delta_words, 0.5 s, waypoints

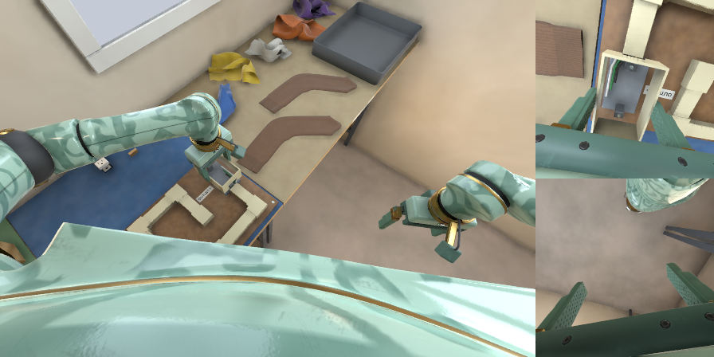R 330 532 141, 0 100 -1, -99 0 14, 110. L -142 564 320, -2 100 0, -63 -1 -77, 72. Base. Camera 646, 0 89 45, 100 0 0

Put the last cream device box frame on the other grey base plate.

R right 0 L down 29 near 1 tipaway 0 close 10 B500500500
